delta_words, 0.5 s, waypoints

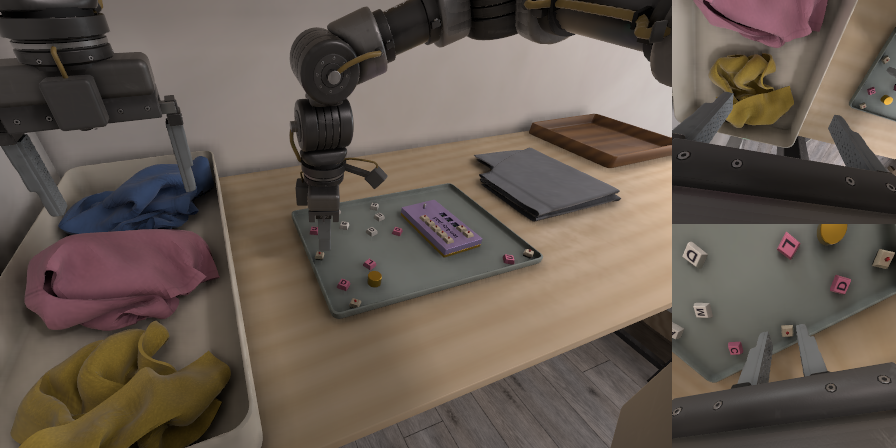R -17 370 463, 0 100 0, 2 0 -100, 29. L -215 172 292, 0 100 0, 91 0 41, 110. Camera 423, 1 59 81, 100 -1 0

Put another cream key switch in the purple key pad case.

R left 8 down 11 near 2 ccw 4 L right 1
